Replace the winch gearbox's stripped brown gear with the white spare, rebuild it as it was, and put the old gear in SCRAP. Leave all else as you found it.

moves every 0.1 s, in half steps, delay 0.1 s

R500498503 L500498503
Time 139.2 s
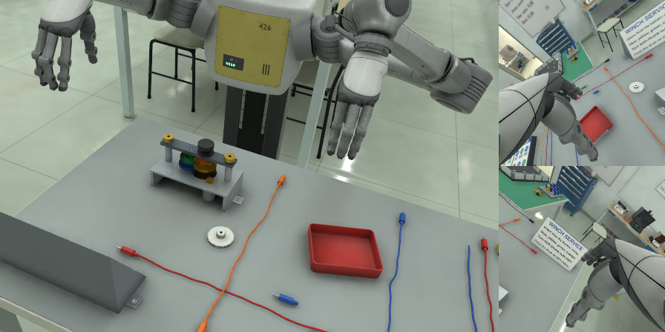C537 R426594434500600500473500404104t509490633i525612635m507613635r489613631e382576521 L552602414500600500527500596104t509510633i525388635m506387635r489387631e631596467

B500504500
B500514500
B500522500
B500520500
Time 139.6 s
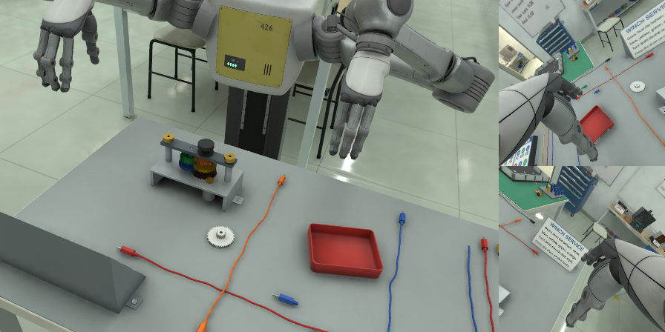C537 R428594434501600500473500404104t509490633i525612635m507613635r489613631e384576521 L554602413500600500527500596104t509510633i525388635m506387635r489387631e633596466

hold
hold
hold
hold
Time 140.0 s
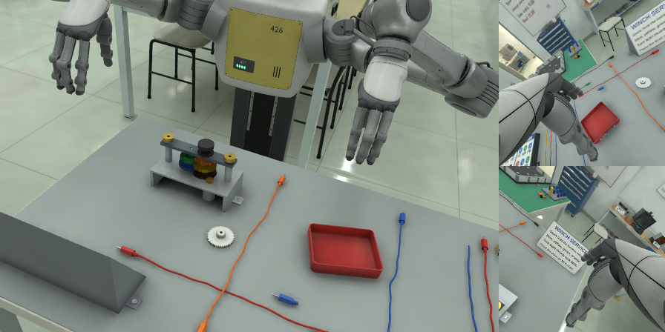C537 R434594432500600500473500404104t509490633i525612635m507613635r489613631e389576519 L559602412500600500527500596104t509510633i525388635m506387635r489387631e638596465

hold
hold
hold
hold
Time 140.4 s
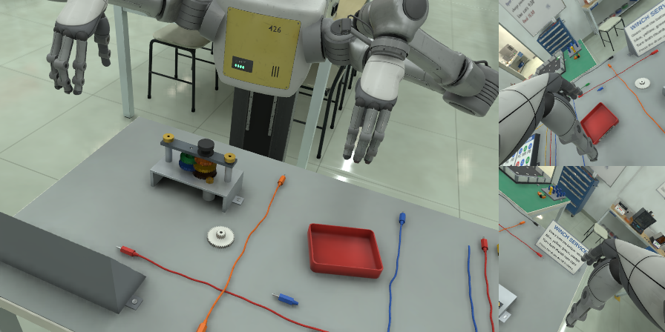C537 R434593432500600500473500404104t509490633i525612635m507613635r489613631e388576519 L559602412500600500527500596104t509510633i525388635m506387635r489387631e638596465

hold
hold
hold
hold
R500496503e506508495 L500496503e493508495
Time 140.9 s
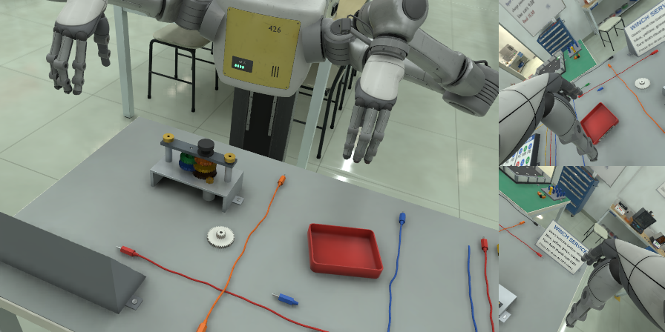C537 R433594433500600500473500404104t509490633i525612635m507613635r489613631e389576519 L559602412500600500527500596104t509510633i525388635m506387635r489387631e638596465

Re508514494 Le489514493
Re511518491 Le487518490
R501496502e511518491 Le485518491
Re511520491 Le487518493
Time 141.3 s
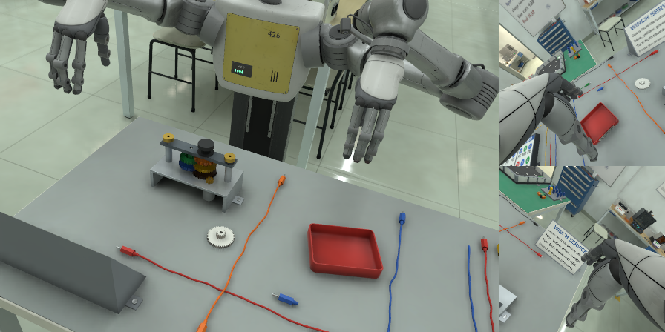C537 R433593432500600500473500404104t509490633i525612635m507613635r489613631e390578519 L559602412500600500527500596104t509510633i525388635m506387635r489387631e636598464

R500498503e509516493 L500498503e488516492
R500498503e506512495 Le491512495
hold
hold
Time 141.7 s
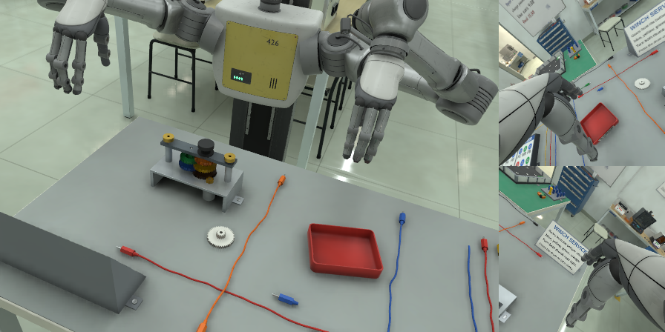C537 R433593432500600500473500404104t509490633i525612635m507613635r489613631e391581518 L559602412500600500527500596104t509510633i525388635m506387635r489387631e635601463

hold
hold
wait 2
Rr499483501
Rr499454491
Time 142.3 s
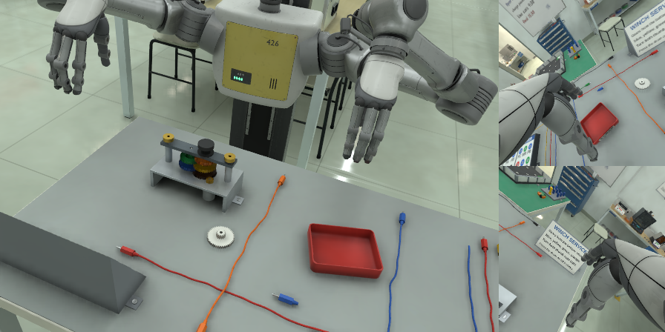C537 R433593432500600500473500404104t509490633i525612635m507613635r489613631e391581518 L559602412500600500527500596104t509510633i525388635m506387635r489387631e635601463

Ri501500500r500435460
Rr501452443
Rr502480454
hold
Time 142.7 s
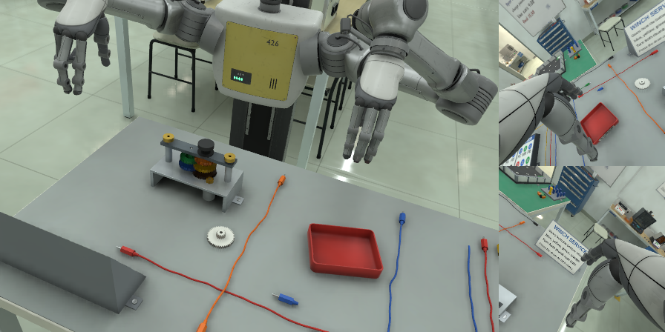C537 R433593432500600500473500404104t509490633i526612635m507613635r488544584e391581518 L559602412500600500527500596104t509510633i525388635m506387635r489387631e635601463

Rr501500494
Rt500503501i500499501m500499500 L501498502
Rt501506501i500495501m500496500 L512498498e509494508
Rt501509501i500492501m500492500 L528498493e526484523
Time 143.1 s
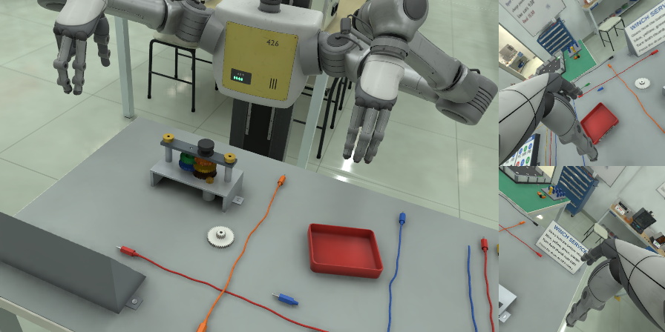C537 R433594432500600500473500404104t509491633i526611635m507612635r490543572e391581518 L559602412500600500527500596104t509510633i525388635m506387635r489387631e635601463

Rt502510500i500491500m500490500 L554498488e541486536
Rt502509499m500489500 L575498482
Rt501509500m500489500 L588498479
Rt501509500i500497499m500489500 L588498476
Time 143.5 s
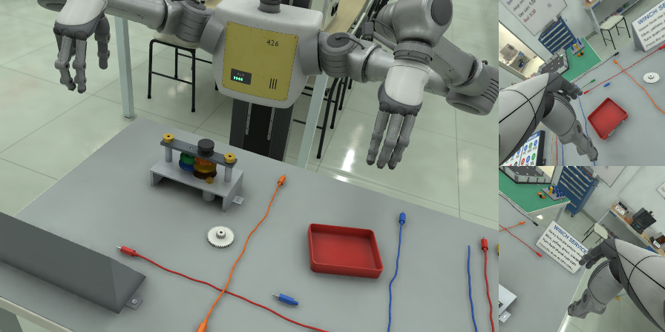C537 R433593433500600500473500404079t511504634i526600636m506600635r490543572e391581518 L571602408500600500527500596104t509510633i525388635m506387635r489387631e642599470

Rt502510500i500493499m500489500 L572498481
Rt501509500i500491499m500495500 L551498487
Rt500503500i500490500m500495500 L526498494
Rt500503500i500495500m500496500
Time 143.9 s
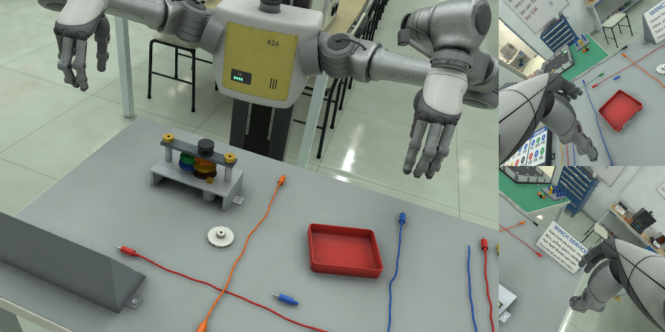C537 R433593432500600500473500404060t513514634i526593635m506588635r490543572e391581518 L584602405500600501527500596104t509510633i525388635m506387635r489387631e649598478

Ri500495500 L500498503
Rt500507499i500496500m500496499r500500499
Rt500499500i500499500m501500500
Rt500499500i500499500
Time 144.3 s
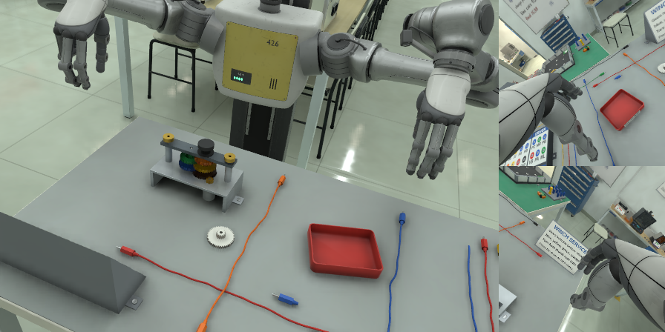C537 R433594432500600500473500404049t513519634i525585635m506584635r490543572e391581518 L585602404500600500527500596104t509510633i525388635m506387635r489387631e650598478

hold
R499498506 L498496504
hold
hold
hold
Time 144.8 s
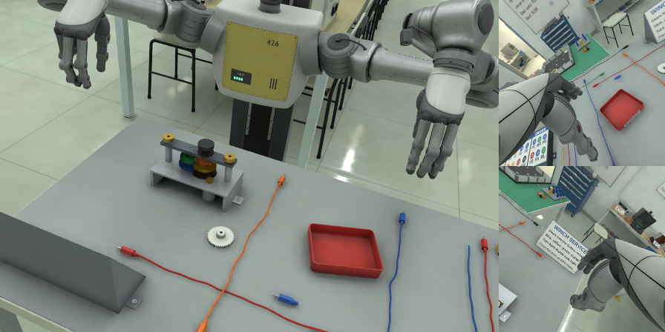C537 R433593433500600500473500404052t513517634i525585635m507585635r490543571e391581518 L585602405500600500527500596104t509510633i525388635m506387635r489387631e650598478

hold
R501498502499500498500
R510500500498500494500
R525506496497500490500
R541512490495502481500e506508488
R556514486495502471500e504510489
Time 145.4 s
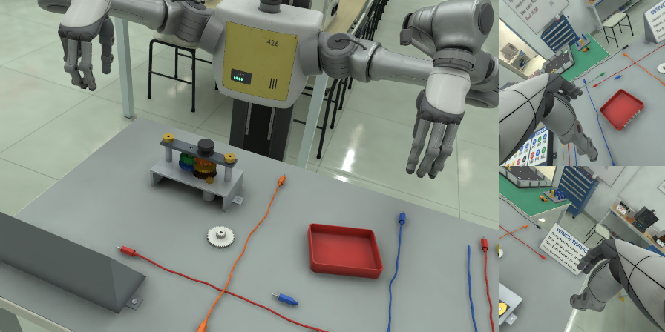C537 R436594432504600499473500404052t513517634i525585635m507585635r490543571e391582517 L585602405500600500527500596104t509510633i525388635m506387635r489387631e650598478

R570514485496502463500e504514486
R584516487497504454500e506520482
R600514487499506444500e505524483
R611510491502510435500e507528479
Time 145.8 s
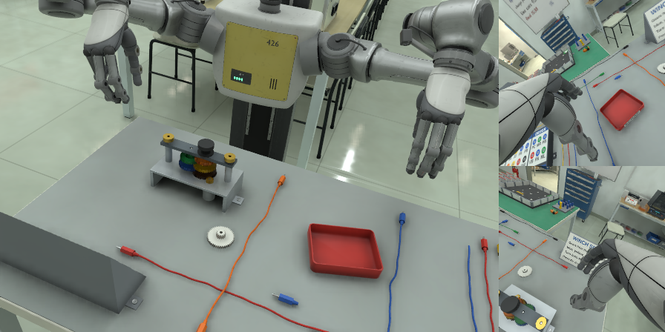C537 R451597429528596496471505404052t513517634i525585635m507585635r490543571e392584515 L585602405500600500527500596104t509510633i525388635m506387635r489387631e650598478

R619506495510514426500e507532477
R623498497518516417500e509536475
R622486500525520409500e509538475
R618478501534524401500e509544475
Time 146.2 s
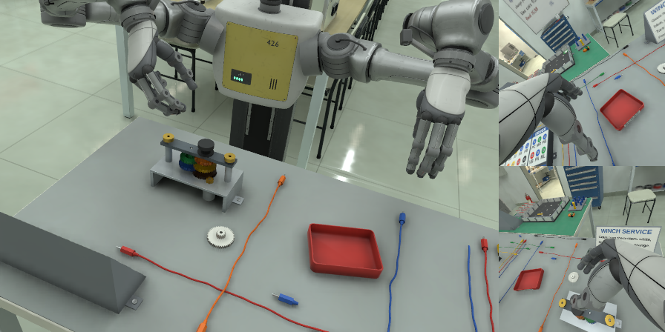C537 R481597427576565498471531410052t513517634i525585635m507585635r490543571e394589511 L585602405500600500527500596104t509510633i525388635m506387635r489387631e650598478

R607466499546526394500e510548474
R590462495560528389500e510548477
R572460484573530386500e514554473
R550464473584532384500e516556475
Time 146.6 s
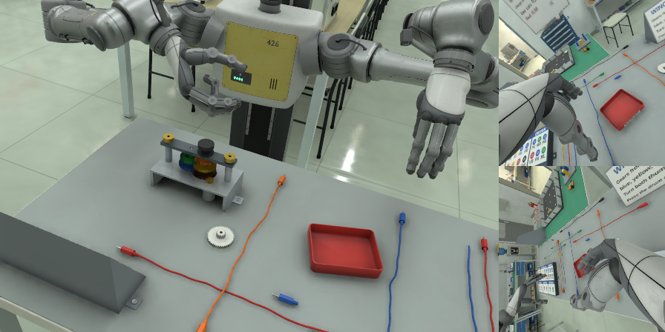C537 R503588426600498491496575434052t513517634i525585635m507585635r490543571e396597506 L585602405500600500527500596104t509510633i525388635m506387635r489387631e650598478

R529478459596534383500e516560475 Le499502498
R509496447603534382500e515564478
R495520435610534382500e518562478 L498496504e498496497
R485544433616532382500
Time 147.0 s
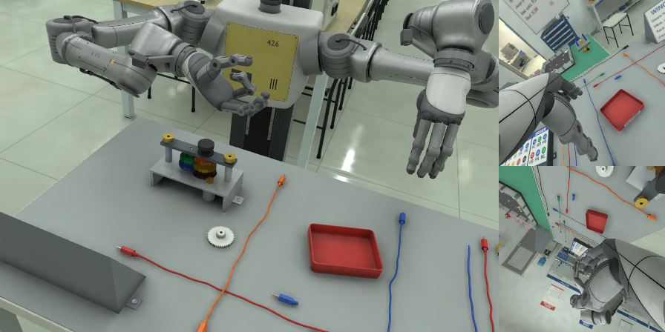C537 R508582414566447446557582489052t513517634i525585635m507585635r490543571e399607501 L585602405500600500527500596104t509510633i525388635m506387635r489387631e650598478

R485554436617532387500
R494548451619530393500
R510530471615528401500
R523514490608528411500e531422481
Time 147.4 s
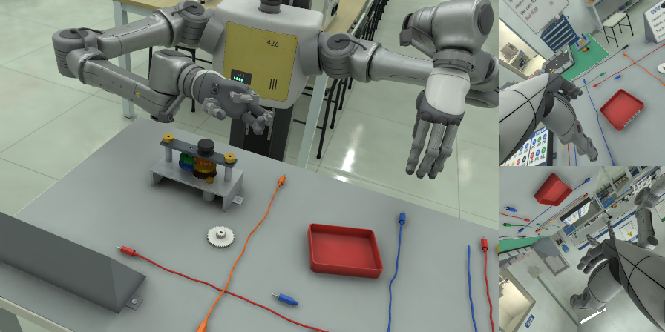C537 R504593400517484403598512515052t513517634i525585635m507585635r490543571e403613497 L585602405500600500527500596104t509510633i525388635m506387635r489387631e650598479

R527512504603532421500e528404488
R521516517596538429500e533392494
R514526527593546437500e530396502
R503534536588552443500e533398507
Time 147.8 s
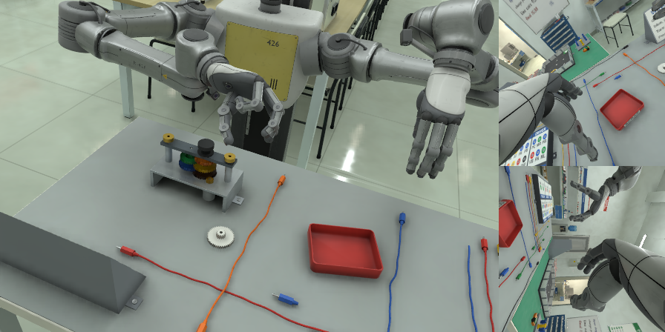C537 R508599400504542410591462486052t513517634i525585635m507585635r490543571e409595495 L585602405500600500527500596104t509510633i525388635m506387635r489387631e650598479

R494538543580558449500e533402512
R482538548570562457500e534408517
R474538551563566463500e533414520
R468536556556568471500e535420521
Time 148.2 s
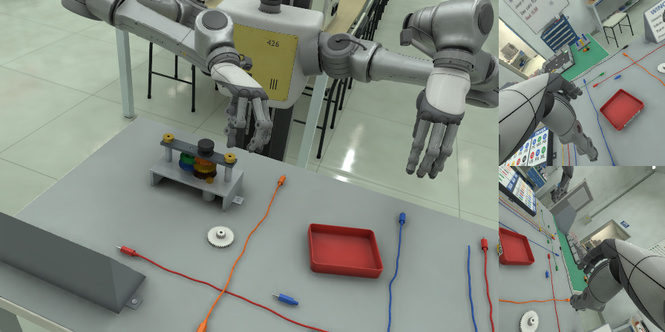C537 R507609409499585448557457430052t513517634i525585635m507585635r490543571e415576497 L585602405500600500527500596104t509510633i525388635m506387635r489387631e650598478

R464530557547566478500e533428522
R459526558539564485500e530436522
R458520556531560488500e527444522
R460516552527554492500e526450520
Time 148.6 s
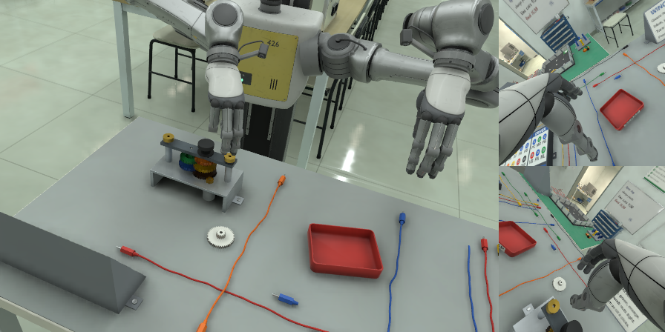C537 R499618423500599483505483402052t513517634i525585635m507585635r490543571e420561503 L585602405500600500527500596104t509510633i525388635m506387635r489387631e650598478

R463512547522548495500e524458517
R467508542516542498500e521466514
R472504535513534500500e517474512
R478502527508524501500e515482509
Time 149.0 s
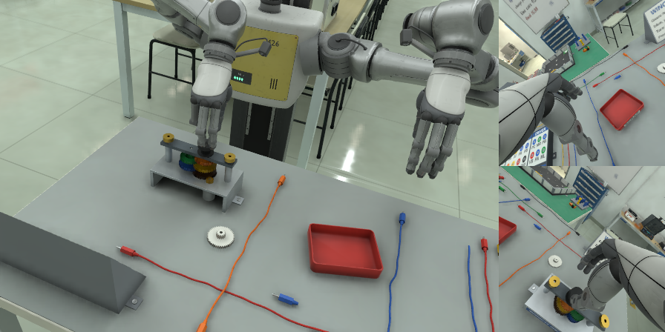C537 R492621431501600496475496403052t513517634i525585635m507585635r490543571e424552507 L585602405500600500527500596104t509510633i525388635m506387635r489387631e650598478

R486500518504514502500
R495498509501506502500
hold
hold
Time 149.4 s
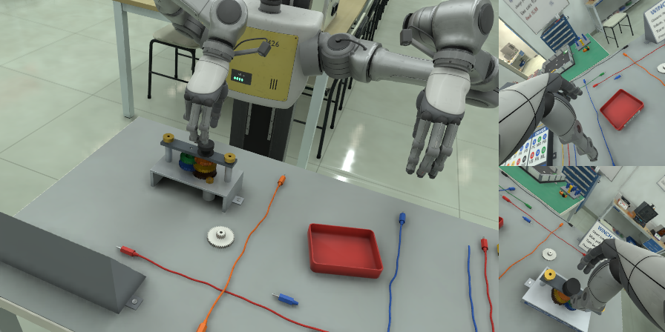C537 R489621435500600500464500407052t513517634i525585635m507585635r490543571e425550509 L585602405500600500527500596104t509510633i525388635m506387635r489387631e650598478

R498508501
R497520502502500499500
R498536504
R500542503
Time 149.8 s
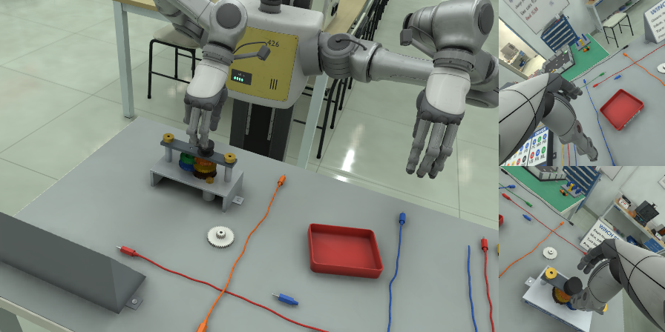C537 R489624435500600500464501407052t513517634i525585635m507585635r490543571e425551508 L585602405500600500527500596104t509510633i525388635m506387635r489387631e650598478

R498538501
R498526501
R498512504
hold
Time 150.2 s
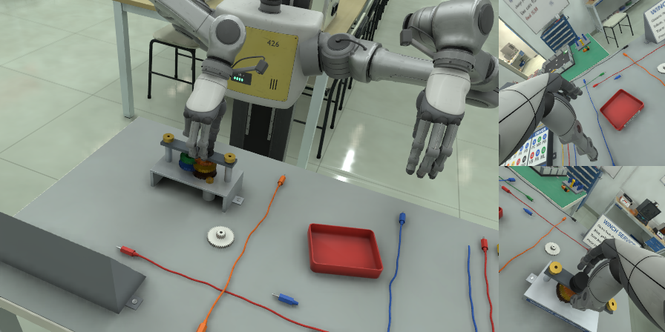C537 R489632435500600501464501407052t513517634i525585635m507585635r490543571e425554505 L585602405500600500527500596104t509510633i525388635m506387635r489387631e650598478

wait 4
R498498501
hold
hold
hold
Rt501503500i500497500m499496500
Rt501505500i500495500m499495500
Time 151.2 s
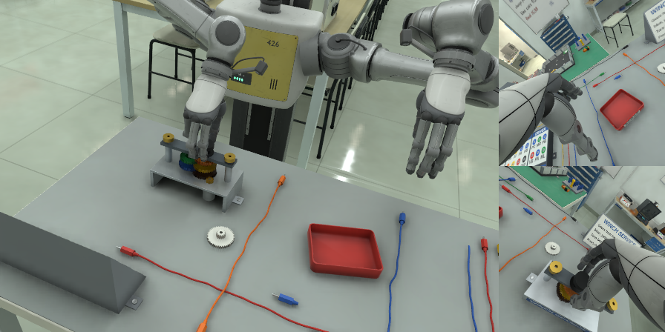C537 R489632435500600501464501407052t513517634i525585635m507585635r490543571e425555505 L585602405500600500527500596104t509510633i525388635m506387635r489387631e650598478

Ri500495500m500495500
Rt501504500i500495500m500495500
Rt501503500i500495500m500495500
Rt500503500i500495500m500495500
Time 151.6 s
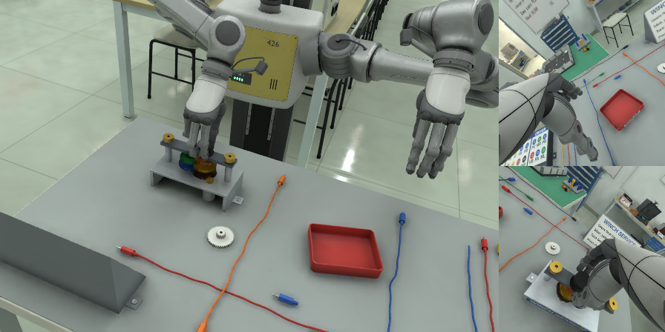C537 R489632435500600501464501407041t514522634i525579635m507579635r490543571e425555505 L585602405500600500527500596104t509510633i525388635m506387635r489387631e650598478

Rt500503500i500495500m500495500
Rt501503500i500495500m500495500
Rt501503500i500495500m500495500
Rt501504500i500495500m500495500
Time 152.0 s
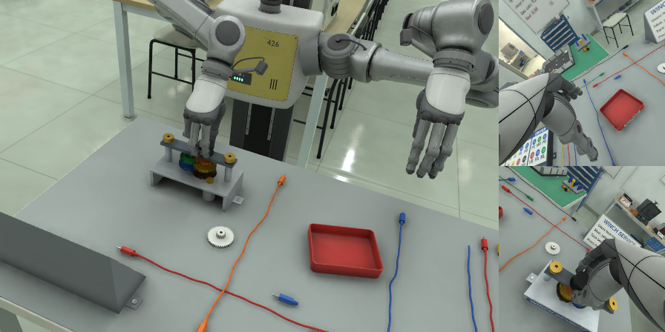C537 R489632435500600501464501407032t514525634i525573635m507573635r490543571e425555505 L585602405500600500527500596104t509510633i525388635m506387635r489387631e650598478

Ri500495500m500494500
Rt500501500i500499500m500498499
Rt501516496i499492497m500491496r499500499
Rt503533488i498485494m499484492r500500497
